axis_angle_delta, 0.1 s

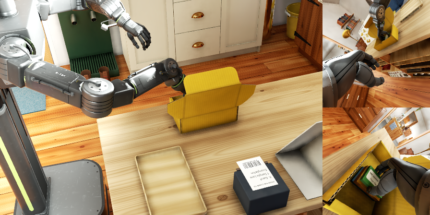R 652 -239 48, 2 -19 -98, 100 6 1, 45, tips 14 12 104, 18 69 106, 3 69 106, -11 65 102, -23 65 92. L 506 86 155, 26 -5 -96, -62 76 -21, 31, tips 12 -17 104, 18 -60 105, 3 -61 105, -11 -61 102, -23 -62 92. Base. Camera 380 -1275 896, 11 78 -62, 98 -19 -7

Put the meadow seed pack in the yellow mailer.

right position: 0.0 0.0 -0.1; rotation: 0.53 0.85 -0.01 0.6; gripper: 4.3; thumb: -0.1 -0.1 0.0; ring: 0.0 0.0 0.1; little: 0.0 0.0 0.0
left position: 0.0 0.0 0.0; gripper: 3.0; thumb: 0.0 0.0 0.0; index: 0.0 0.0 0.0; little: 0.0 0.0 0.0
base: 0.0 0.0 0.0
